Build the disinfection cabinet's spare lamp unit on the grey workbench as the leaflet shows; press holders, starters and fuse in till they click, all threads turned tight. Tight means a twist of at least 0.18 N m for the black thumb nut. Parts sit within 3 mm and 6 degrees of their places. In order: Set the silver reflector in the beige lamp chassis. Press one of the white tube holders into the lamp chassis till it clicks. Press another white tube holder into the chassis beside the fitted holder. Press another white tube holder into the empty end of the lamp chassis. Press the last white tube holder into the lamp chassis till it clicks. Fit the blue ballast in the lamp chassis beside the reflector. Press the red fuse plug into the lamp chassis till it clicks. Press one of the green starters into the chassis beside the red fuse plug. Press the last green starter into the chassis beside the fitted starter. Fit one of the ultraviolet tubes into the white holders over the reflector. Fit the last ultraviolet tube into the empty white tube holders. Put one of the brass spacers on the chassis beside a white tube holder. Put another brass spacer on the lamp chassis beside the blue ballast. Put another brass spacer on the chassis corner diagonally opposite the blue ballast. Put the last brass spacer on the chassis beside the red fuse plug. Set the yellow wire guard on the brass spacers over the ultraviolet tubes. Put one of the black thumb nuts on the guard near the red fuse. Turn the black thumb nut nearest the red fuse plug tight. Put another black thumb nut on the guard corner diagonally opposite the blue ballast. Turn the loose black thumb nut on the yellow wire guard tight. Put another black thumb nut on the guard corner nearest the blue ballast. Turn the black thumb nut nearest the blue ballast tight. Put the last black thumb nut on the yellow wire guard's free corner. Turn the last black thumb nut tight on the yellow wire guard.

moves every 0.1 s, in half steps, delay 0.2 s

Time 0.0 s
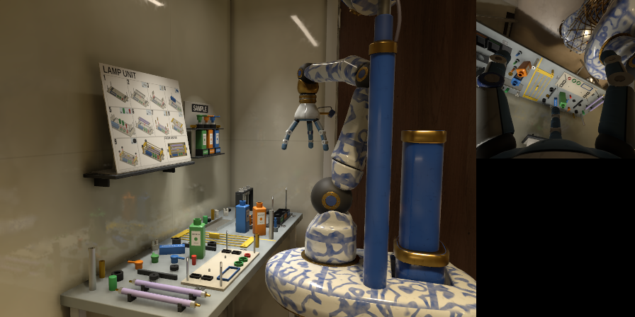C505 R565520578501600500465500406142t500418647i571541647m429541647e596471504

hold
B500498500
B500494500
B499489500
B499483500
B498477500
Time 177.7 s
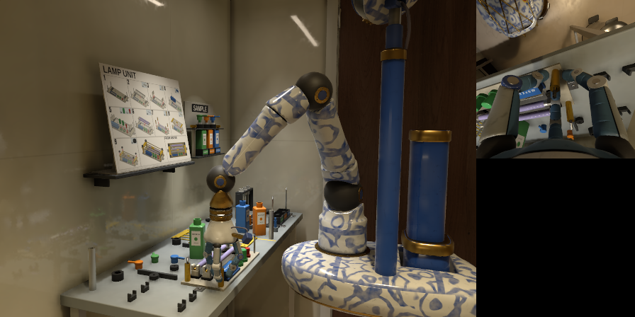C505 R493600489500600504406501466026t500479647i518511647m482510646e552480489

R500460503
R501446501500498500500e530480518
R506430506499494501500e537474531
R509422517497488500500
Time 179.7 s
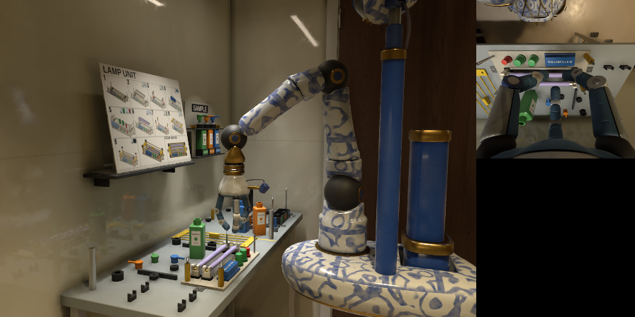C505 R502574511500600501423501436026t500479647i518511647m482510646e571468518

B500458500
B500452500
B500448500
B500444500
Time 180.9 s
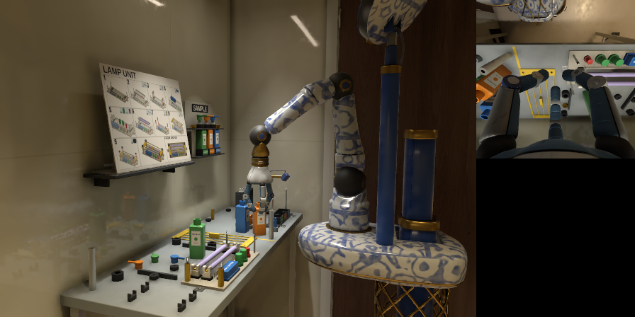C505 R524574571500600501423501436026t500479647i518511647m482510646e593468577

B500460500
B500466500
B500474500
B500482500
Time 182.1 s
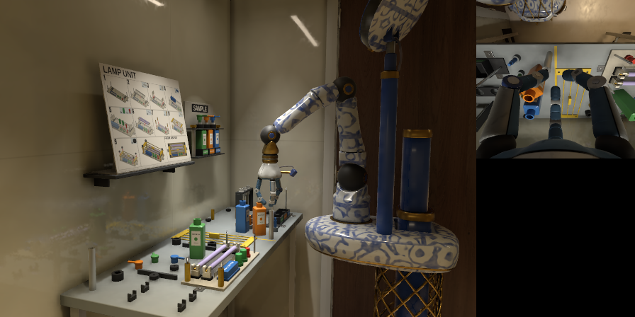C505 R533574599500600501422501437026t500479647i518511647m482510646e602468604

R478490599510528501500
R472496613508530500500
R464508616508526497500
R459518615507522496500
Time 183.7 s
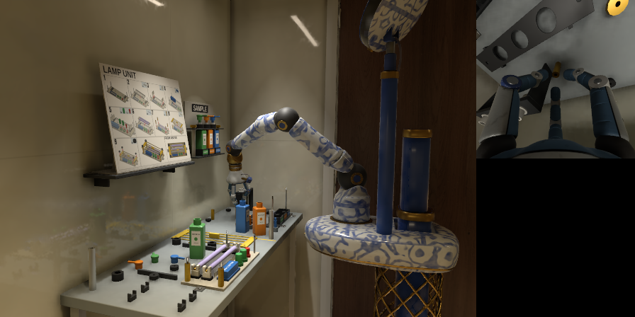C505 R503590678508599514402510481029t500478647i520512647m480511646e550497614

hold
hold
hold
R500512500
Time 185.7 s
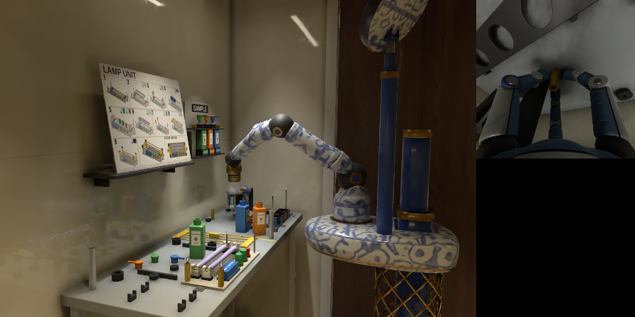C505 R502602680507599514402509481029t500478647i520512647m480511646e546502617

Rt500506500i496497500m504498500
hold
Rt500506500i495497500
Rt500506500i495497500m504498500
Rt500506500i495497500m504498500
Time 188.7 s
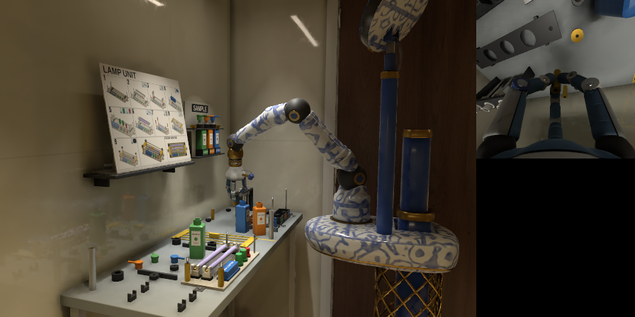C505 R501580657501599517406506466008t500491646i510507645m486507646e561487601

R497472384497466497500e545476472
R498480383497462497500e541482476
R498490383494460497500e532488479
R495496383494458497500
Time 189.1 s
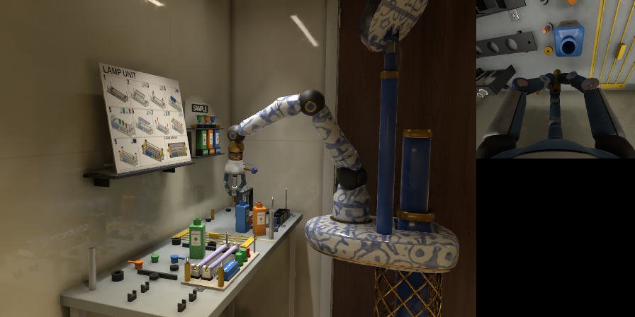C505 R500572633497599517416506447008t500491646i509507645m486507646e572480593

R494502381494456497500
R495508383494454497500t499518489i478487484m528487480
R494512384496456499500
R491512384496458501500t499517489
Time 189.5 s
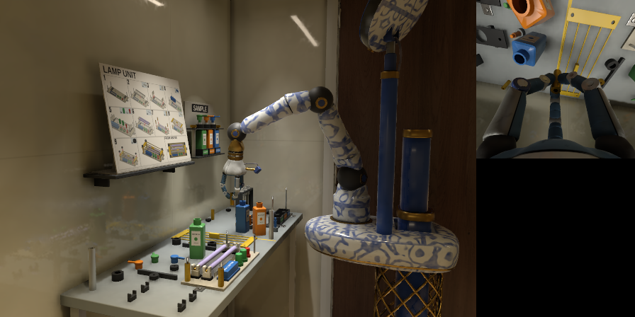C505 R499571607495599512436506423008t500491646i509507645m486507646e577479589

R490512383496458501500t499517489e498514467
R490514388496460501500t499517489
R488520401497466503500t499517490i478488485
R491522421497474503500t499517490
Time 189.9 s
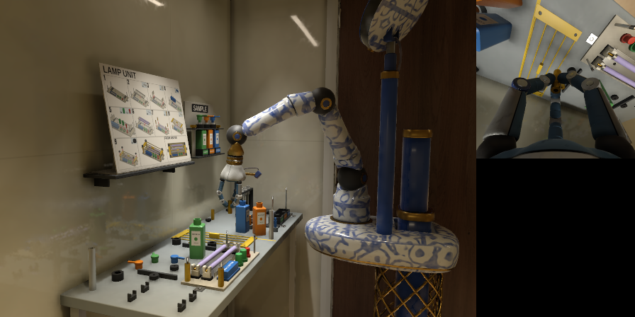C505 R497574583492599508463504407008t500491645i510507645m486507646e578480583

R494530449499482501500t499517490
R496532473499490501500t499517490
R500524492t498517490
R501508499t498517490
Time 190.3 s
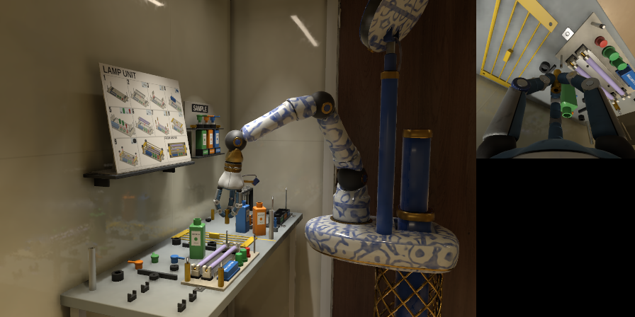C505 R495579565490599505483503402008t500491645i510507645m487507646e575484577

Rt498517490
Rt498517490
Rt498517490
R499502501t498517490
R499506501500500497500t498517490m528486479
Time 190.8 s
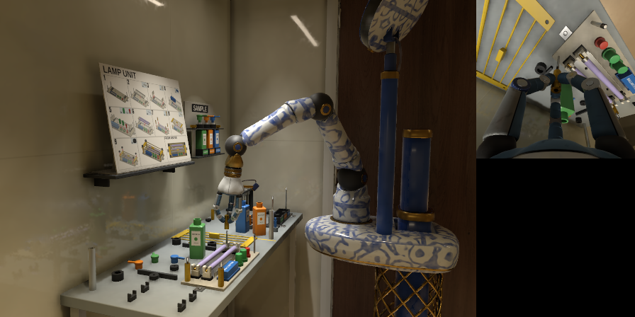C505 R495582564489599504484503401008t500491645i510507645m487507646e574485577

R500508500t498517490
R500508500t498517490
R500508500t498517490
R500510500t498517490
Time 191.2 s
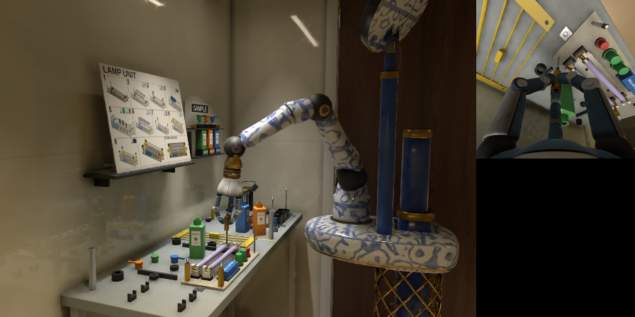C505 R495584564490599504484503401008t500491645i510506645m487507646e573486577

Rt498517490
Rt498517490
Rt498517490
Rt498517490m528486479
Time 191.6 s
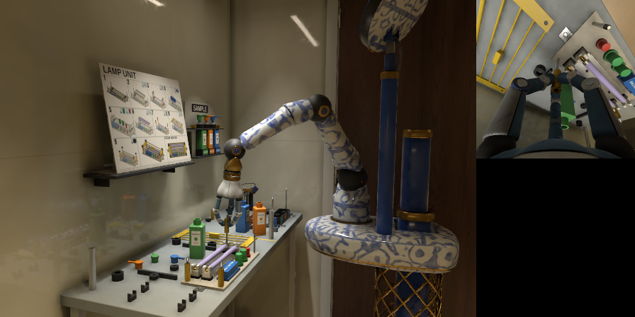C505 R495585564491599504484503401008t500491645i510506645m487507646e573486576

R500500500t498517490
R500508500t498517490
R500516500499500499500t498517490i478489485
R500524500t498517490
R500530500t498517490
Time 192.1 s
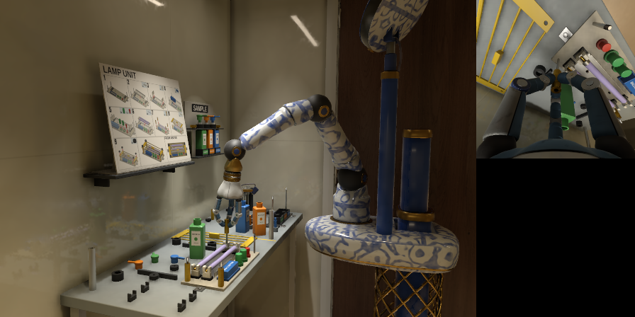C505 R495586564490599504484503401008t500491645i510506645m487508646e573487576

R500536500t498516490
R500538500t498516490e489514486
R500536500t498516490m529486478
R500532500t498517491
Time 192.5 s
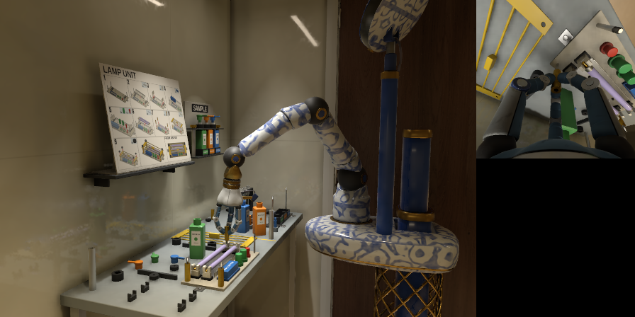C505 R495593564491600504484503401008t500491645i510506645m487508646e570489575

R500526500t498517491
R500520500t498517491m528486479
Rt498517490i477490486
R500502500t498517490
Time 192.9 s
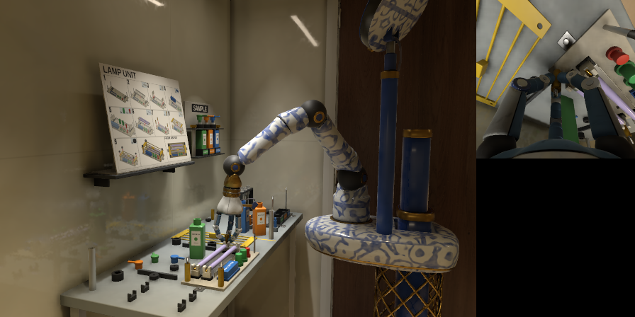C505 R495600564491600504484503401008t500490646i511506646m488508646e568491573

Rt498517490
Rt498517490i477490485
Rt498513493i482492490m522488485
Rt499504498i494497497m508496496
Rt500499500i501500500m499500500
Rt500499500i501501500m499501500
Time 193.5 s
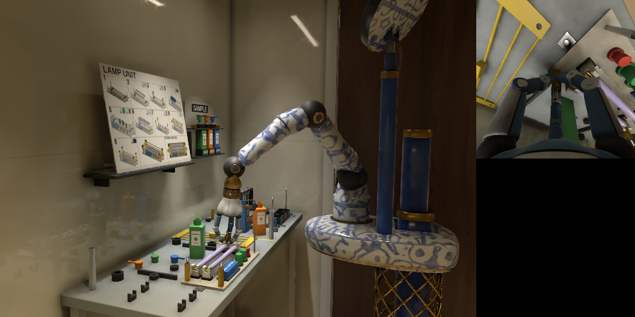C505 R495600564491600504484502401009t500490646i511506646m487508646e567492573

Rt500498500i501501500m499501500
Rt500498500i502501500m499501500
Rt500493500i505503500m496503500
Rt500492500i506504500m494503500
Ri504503500m496502500
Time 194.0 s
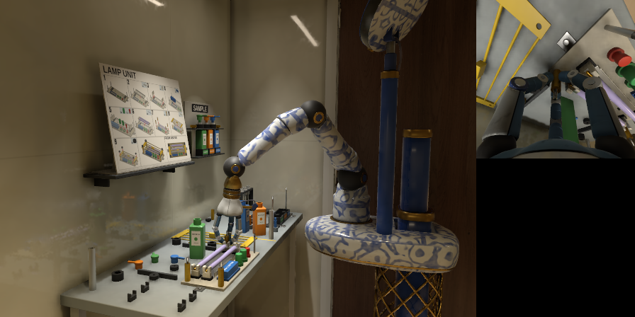C505 R495600564491600504484502401015t500487646i513507646m485510646e567492573

Rm499500500
Rm501499500
R500496500t500499500
R500492500
R500484500
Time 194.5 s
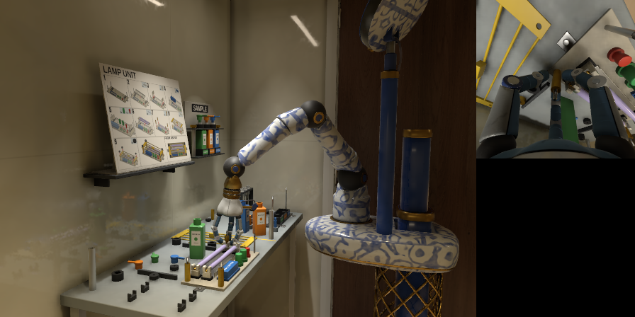C505 R495600564491600504484502401026t500480646i518510646m481512646e567492573

R500474500
R500456497501502504500
R501442501504504507500
R499438530511506511500
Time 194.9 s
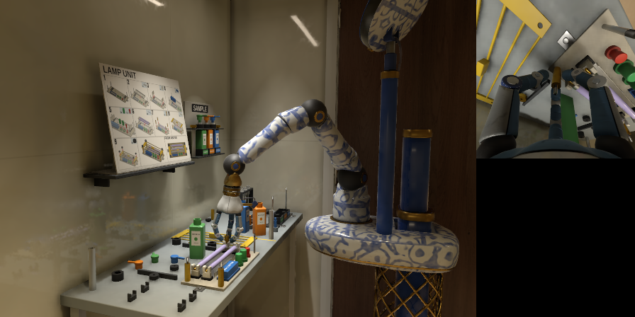C505 R495597564491600504484502401026t500479646i518510646m482511646e569491574

R495448562517506514500
R492466593518502510500e523480511
R488482615516498504500e503488520
R485494623514496500500
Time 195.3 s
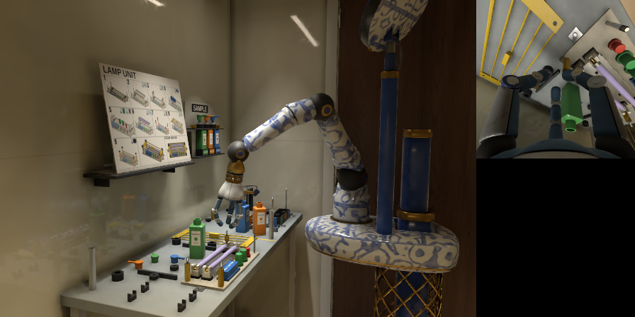C505 R494585570484598511481508402026t500479646i518510646m482511646e576485575

R485498626513498496500
R485500623510498496500
R482504623508496497500
R481504625507496499500
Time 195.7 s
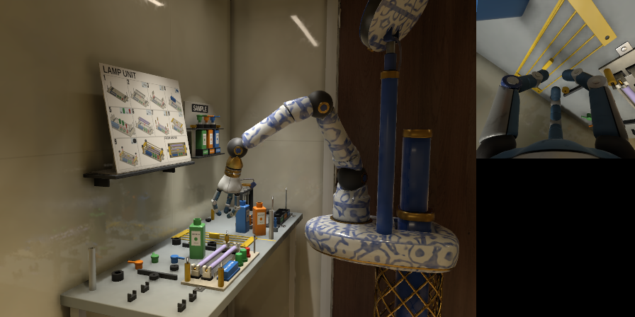C505 R491583595483596520482517403026t500479646i518510646m482511646e574483581

R479504623506498500500
R476504623e468512544
R476506623501498501500e465516547
R476508623500498503500
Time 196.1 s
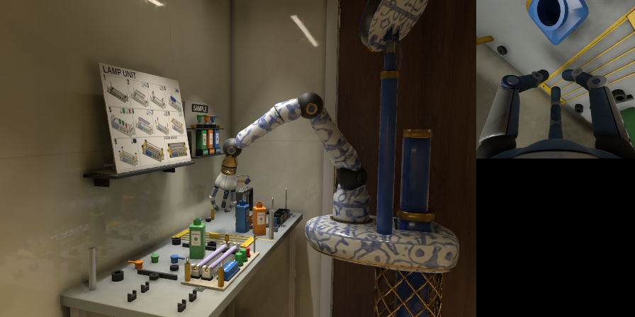C505 R488584622484596524485522404026t500479646i518510646m482511646e567484591

R475508622499500504500
R473508620497500506500
R475510616497500506500
R478514605497500506500
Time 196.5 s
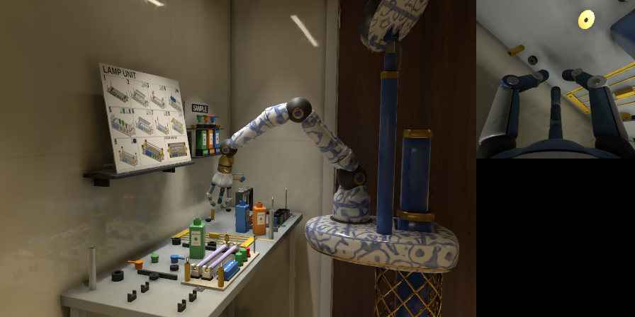C505 R483585648483596524486521403026t500479646i518510646m482511646e559488603

R479516589
R485524561499500504500
R490528535
R494520514
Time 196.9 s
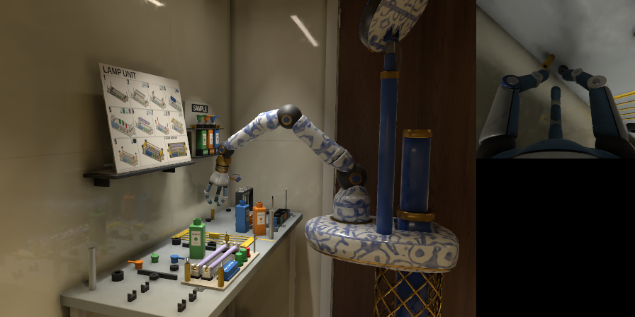C505 R478588670480596522485519403026t500479646i518510646m482511646e553494617

hold
hold
hold
hold
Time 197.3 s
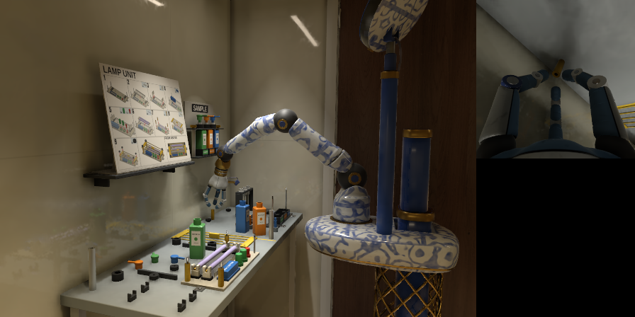C505 R476593675479596521485518403026t500479646i518510646m482511646e551497621

R499514501t500499500i502501500m499500500
R497526503
R494534503i501501500
R494534503e484520499
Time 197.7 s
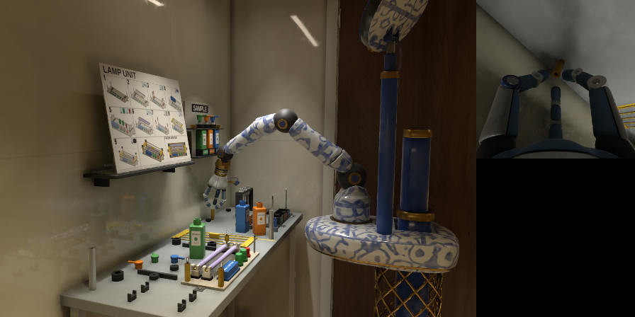C505 R476594675479595521485518403027t500479646i518510646m482511646e551497621

R497530503
R499522501
R499510501
hold
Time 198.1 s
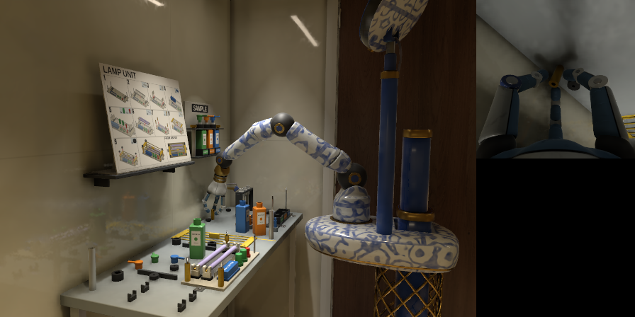C505 R475601675479596521485518403028t500478646i519511646m481511646e548501622

R500500500
hold
Rt500502500i498499500m502499500
Rt500505500i496498500m503498500
Rm503498500
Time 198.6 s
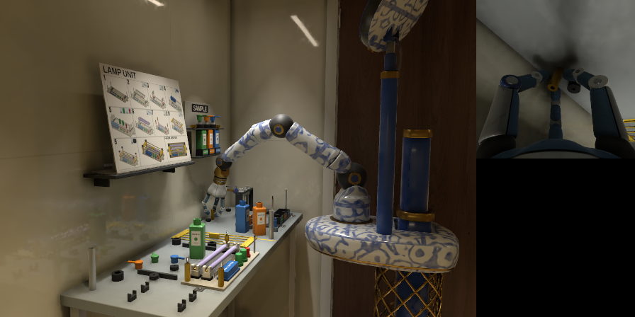C505 R475602675479595521485518403028t500478646i519511646m481511646e547502622

Rt500505500i496498500m504498500
Rt500505500i496497500m504498500
hold
Rt500505500i496497500m504498500
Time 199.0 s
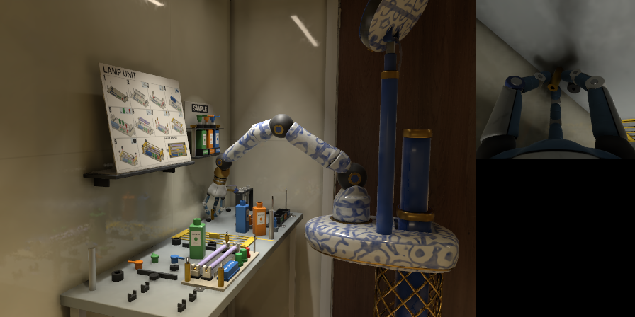C505 R475602675479595521485518403019t500484646i515509646m484509646e547502622

Rt500499500i498499500m504498500
Rt500501500m501500500
Rt500509496i489494494m510494495
Rt500518491i480489487m518489488
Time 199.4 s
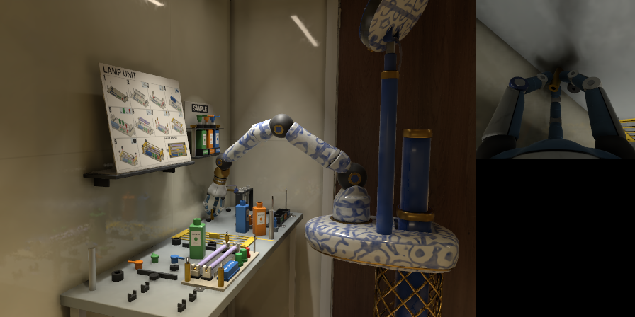C505 R475602675479595521485518403014t500486647i513508647m487507647e547502622

Rt500521487i474485480m525486481
Ri475485481m524486482
R500496500t500518489i475484481m523487483
R500494500m523488484
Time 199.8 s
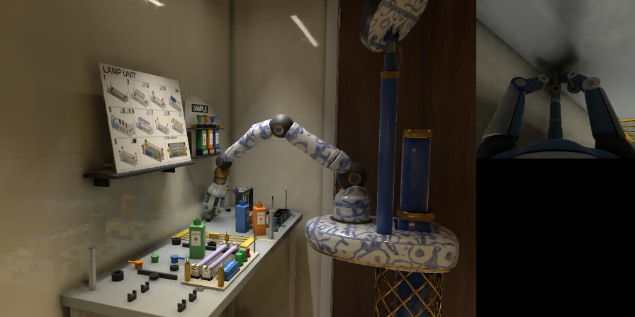C505 R475602675479595521485518403009t500489645i512508646m489506645e547502622

R500490500
R501488499
R501486499
R501486499
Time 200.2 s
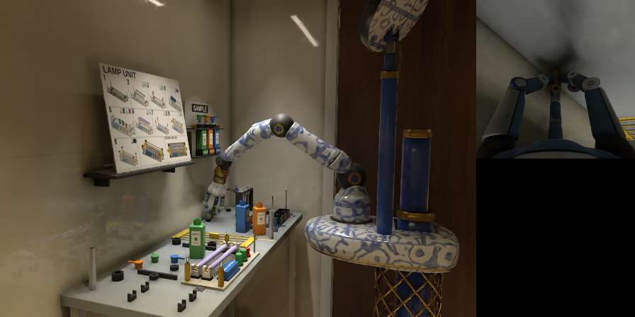C505 R475601675479595521485518403009t500489645i512508646m489506645e547502622

R501490499
hold
hold
hold
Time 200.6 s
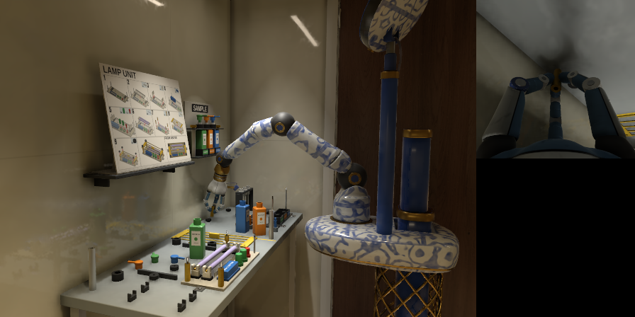C505 R475599675479595521485518403009t500489645i512508646m489506645e548500621

R506482491i475483481m524489484
R511464477499502499500
R518456453497506497500
R524460431497510497500
R531460407496512496500
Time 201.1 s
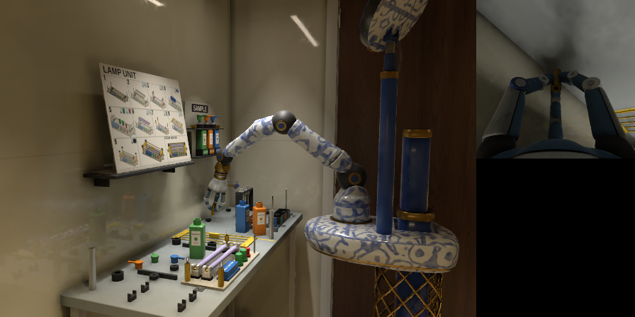C505 R476595673479596521485518403009t500489645i512507646m489506645e550498620

R536460395494512497500
R539462387494512497500e546460433
R539466387494514494500
R539472384494514494500
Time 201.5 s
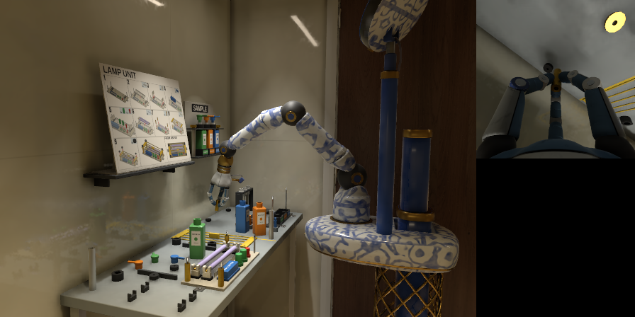C505 R482587655482596520477516404009t500489645i512507646m489506645e558489609

R541476383493512496500
R541478382493510496500
R541482382493510493500
R541488382493510493500
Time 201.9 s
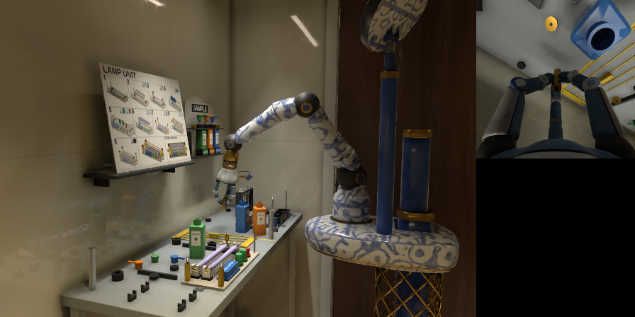C505 R491580631486597518468512406009t500489645i512507646m489506645e569482597

R542490381493508496500e539488466
R543494382493508496500e539490466
R542494381493506496500
R542496384494506494500
